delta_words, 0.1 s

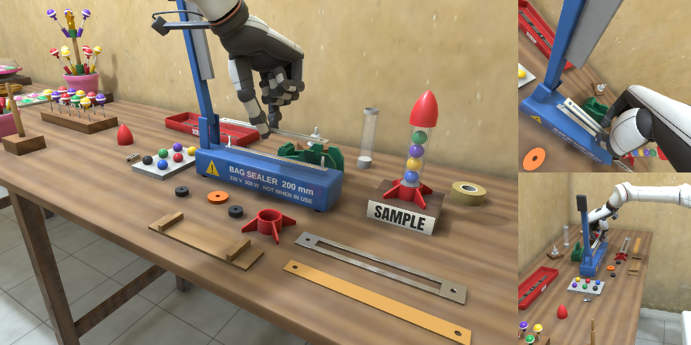R 21 206 651, 21 97 -16, 56 1 83, 1, tips 21 49 176, 23 81 178, 9 62 94, -14 58 83, -29 55 77. Base. Camera 344, 0 42 91, 100 0 0

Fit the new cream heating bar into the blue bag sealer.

R right 6 down 16 away 9 tipaway 1 tipright 1 close 1t502514496i502487495m500500500r500500499l501500500 B500500500
